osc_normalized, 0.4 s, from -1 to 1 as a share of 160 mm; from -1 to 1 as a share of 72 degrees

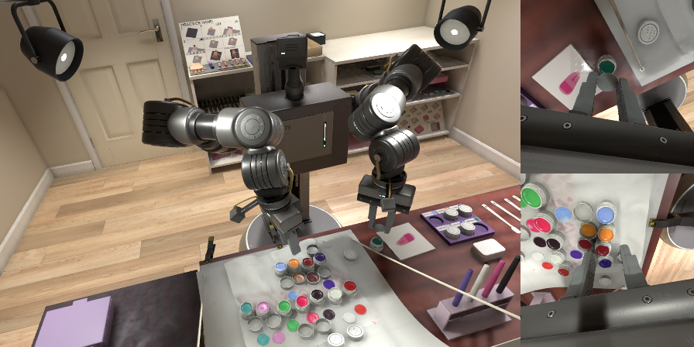R 558 -203 87, 5 20 -98, -98 -19 -9, 33. L 563 22 72, 0 0 -100, -73 -69 0, 26. Base. Camera 1029 -355 623, -81 17 -57, 26 96 -8

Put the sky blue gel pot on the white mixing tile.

[0.015, -0.132, -0.159, -0.104, 0.036, -0.033, 0.40, 0.001, 0.000, -0.007, 0.002, 0.003, 0.001, 0.56, 0.000, 0.000, 0.000]
